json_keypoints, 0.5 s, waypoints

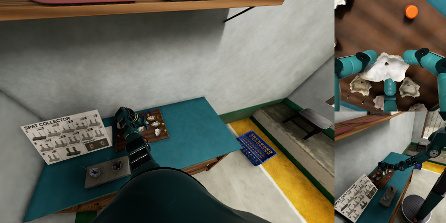R 574 151 79, 3 1 -100, -26 96 0, 42, tips 0 -28 152, 24 14 152, -27 15 152. Base. Camera 107 -7 826, 64 -6 -77, -10 -100 0
{"arm": {"points": [569.8, 149.8, 199.1, 581.8, 121.0, 79.2, 565.6, 180.5, 79.1], "thumb": [0.0, -28.4, 152.2], "index": [24.4, 14.1, 151.9], "middle": [-26.6, 15.4, 152.0]}, "base": [0.0, 0.0, 0.000]}

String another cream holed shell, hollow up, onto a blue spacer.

{"arm": {"points": [490.2, 190.5, 277.1, 513.8, 176.7, 158.0, 478.8, 207.5, 156.6], "thumb": [0.0, -22.8, 150.6], "index": [17.6, 9.8, 149.6], "middle": [-18.2, 10.3, 149.5]}, "base": [-0.1, 0.0, 0.000]}
